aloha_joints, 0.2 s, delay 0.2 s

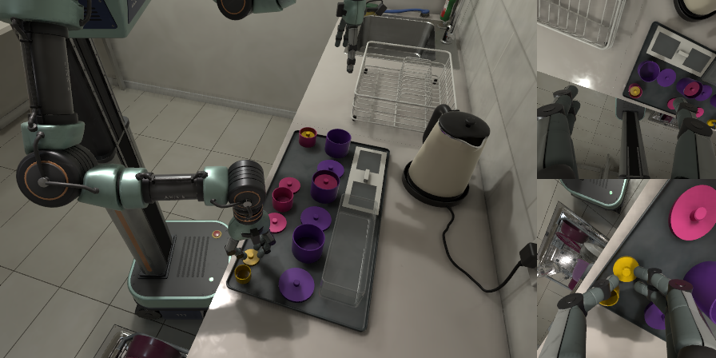R joints -12 32 100 31 -87 -17, 360 -393 43, 0 0 -100, 93 37 0, 20, tips 0 -19 145, 12 18 147, -12 18 146. L joints 49 -18 65 -13 -115 98, 618 88 291, 0 0 -100, 0 -100 0, 126, tips 0 75 145, 12 -74 147, -12 -74 147. Torso joints 944. Base. Camera 401 -802 726, 0 69 -73, 100 0 0
[0.863, -0.313, 1.127, -0.223, -2.004, 1.717, 1.00, 0.000, 0.075, 0.145, 0.012, -0.074, 0.147, -0.012, -0.074, 0.147, -0.204, 0.550, 1.741, 0.540, -1.512, -0.295, 0.16, 0.000, -0.019, 0.145, 0.012, 0.018, 0.147, -0.012, 0.018, 0.146, 0.944, 0.000, 0.000, 0.000]

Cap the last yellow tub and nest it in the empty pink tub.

[0.863, -0.313, 1.127, -0.224, -2.005, 1.717, 1.00, 0.000, 0.075, 0.145, 0.012, -0.074, 0.147, -0.012, -0.074, 0.147, -0.197, 0.523, 1.699, 0.514, -1.482, -0.320, 0.16, 0.000, -0.019, 0.145, 0.012, 0.018, 0.147, -0.012, 0.018, 0.146, 0.944, 0.000, 0.000, 0.000]
